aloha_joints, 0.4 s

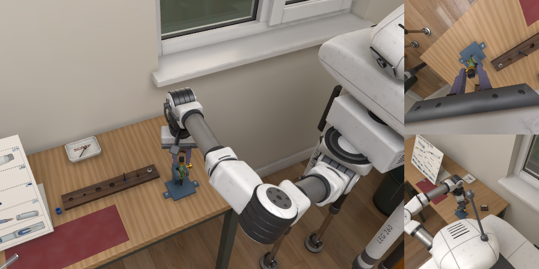R joints -23 111 82 113 67 89 -160, 581 -263 150, -1 0 -100, 93 -37 -1, 26. Torso joints 532. Base. Camera 853 354 931, -34 -62 -71, -90 43 5
[-0.398, 1.945, 1.429, 1.977, 1.165, 1.550, -2.795, 0.24, 0.532, 0.000, 0.000, 0.000]

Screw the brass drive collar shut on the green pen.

[-0.400, 1.946, 1.429, 1.977, 1.163, 1.549, -2.801, 0.00, 0.532, 0.000, 0.000, 0.000]
